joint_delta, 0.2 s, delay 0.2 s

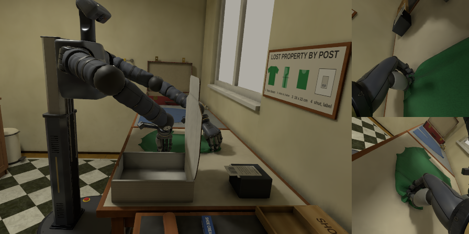R joints 79 50 -117 98 125 -35 -77, 432 -162 15, -1 5 -100, -8 100 5, 0, tips 14 49 120, 21 57 126, 3 54 125, -12 50 122, -28 51 109. L joints 70 -3 -98 32 99 -27 -44, 698 -68 17, 28 5 -96, -40 91 -7, 0, tips 16 -45 121, 22 -57 126, 4 -55 125, -13 -49 122, -28 -51 109. Torso joints 689. Base. Camera 495 -1186 442, 0 97 -23, 100 1 5

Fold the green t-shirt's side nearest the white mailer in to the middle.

R497497500494500499497500t506526485i499476489m502490495r500500500l500500500 L494492506481507493482501t504470483i497525488m501511495r500501500l500501500 B500500500
